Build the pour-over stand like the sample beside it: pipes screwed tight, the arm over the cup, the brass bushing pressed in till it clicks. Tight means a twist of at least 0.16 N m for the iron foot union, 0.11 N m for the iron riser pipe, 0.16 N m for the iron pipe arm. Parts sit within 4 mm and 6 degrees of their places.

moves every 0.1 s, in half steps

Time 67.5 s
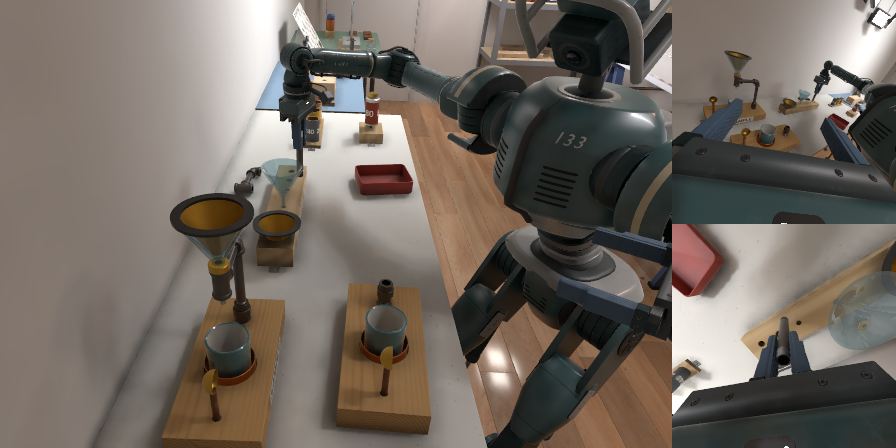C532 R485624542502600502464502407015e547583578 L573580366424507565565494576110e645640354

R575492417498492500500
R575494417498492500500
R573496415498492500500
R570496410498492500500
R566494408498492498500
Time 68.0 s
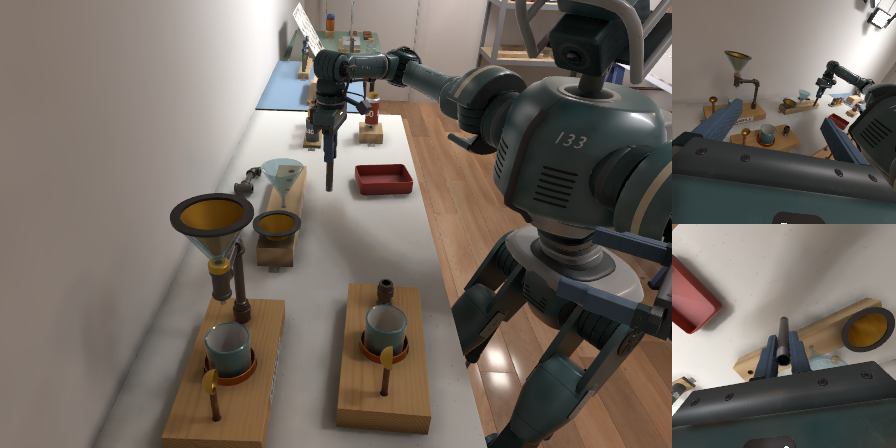C532 R502622522501600501470501405015e546583578 L573580366424507565565494576110e645640354

R561494405498492498500
R553494403498492500500e432502456 Le500498500
R547494398498492500500e424496443
R539494397500492500500
R534496394500492500500
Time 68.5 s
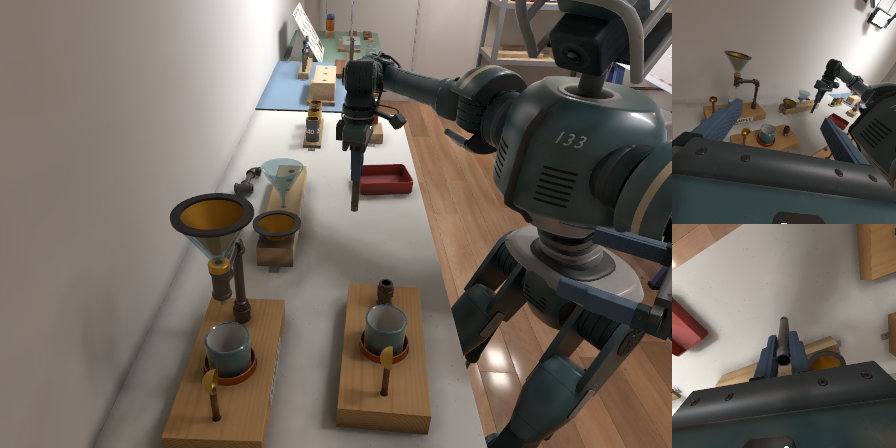C532 R516621496502600501477501403015e527583564 L573580366424507565565494576110e646640354

R526494391498492500500
R518492390498492500500
R512494391498494502500e440490389
R508494392498494502500
R506494390498492500500
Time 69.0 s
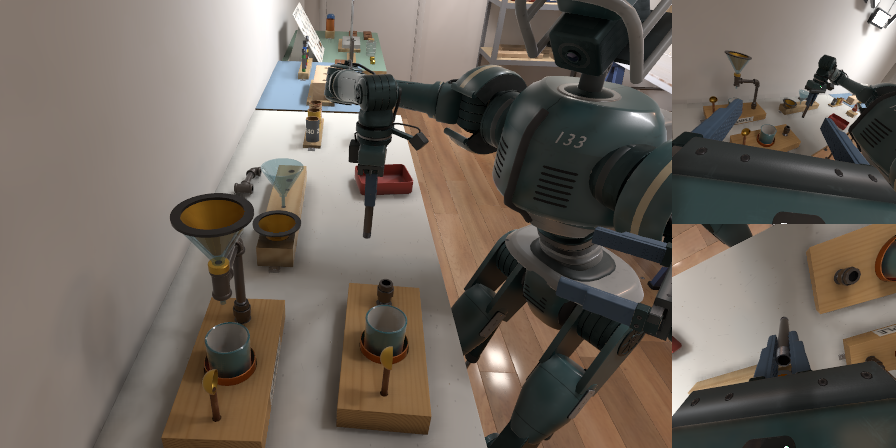C532 R522619463501600501484501401015e508582534 L573580366424507565565494576110e645640354

R506494390498492500500e476468391
R506494390498492502500e486466392
R506492393498492502500e493478395
R505494412500494500500
R501496435500496502500
